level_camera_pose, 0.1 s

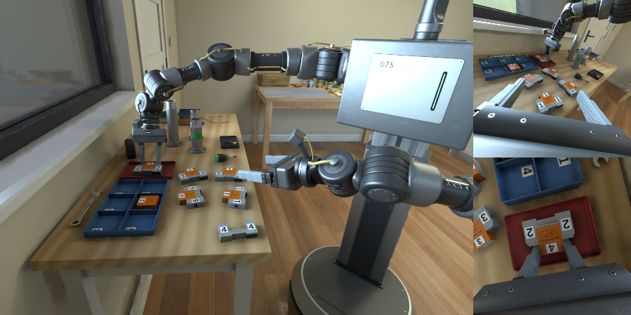R -293 422 826, 3 92 -40, -100 0 -7, 45. L 61 302 585, -73 26 63, 65 0 76, 102. Camera 445, 1 43 90, 100 -3 0
R427605457503592460400500493045 L515575396427526563565500576102

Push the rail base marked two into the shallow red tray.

R427606457503592460400500493058
